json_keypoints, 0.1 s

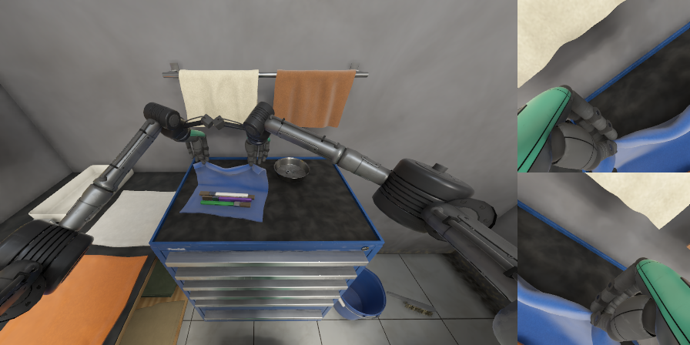R 609 25 238, 1 8 -100, 100 -5 1, 0, tips 16 40 125, 22 52 126, 5 50 125, -13 47 122, -28 49 109. L 621 195 240, 0 -9 -100, -100 6 -1, 0, tips 15 -38 125, 22 -52 126, 5 -51 125, -12 -47 122, -27 -49 109. Base. Head 0 36. Camera 101 0 580, 79 0 -61, 0 -100 0
{"right": {"points": [607.0, 15.1, 357.4, 598.5, 25.4, 237.7, 618.5, 24.5, 237.9], "thumb": [16.1, 39.8, 124.9], "index": [22.2, 52.1, 125.9], "middle": [4.5, 50.0, 124.8], "ring": [-12.6, 46.9, 122.0], "little": [-28.1, 49.3, 109.5]}, "left": {"points": [620.5, 205.4, 359.1, 610.8, 195.8, 239.5, 630.8, 194.6, 239.6], "thumb": [15.4, -38.1, 125.1], "index": [22.4, -51.9, 126.0], "middle": [4.7, -51.3, 125.0], "ring": [-12.5, -46.9, 121.7], "little": [-27.1, -49.3, 109.4]}, "base": [0.0, 0.0, 0.000], "head": [-0.001, 0.629]}

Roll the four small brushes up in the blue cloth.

{"right": {"points": [589.7, 15.3, 358.0, 580.8, 25.5, 238.4, 600.7, 24.6, 238.5], "thumb": [17.6, 63.3, 114.7], "index": [20.0, 38.8, 120.4], "middle": [4.8, 45.5, 122.5], "ring": [-12.5, 47.2, 122.0], "little": [-28.0, 49.2, 109.5]}, "left": {"points": [603.5, 206.5, 358.7, 593.0, 196.9, 239.1, 613.0, 195.6, 239.1], "thumb": [17.9, -62.4, 114.4], "index": [20.0, -38.6, 120.4], "middle": [4.9, -45.5, 122.2], "ring": [-12.5, -47.6, 121.7]}, "base": [14.4, 0.0, 0.000], "head": [-0.003, 0.629]}
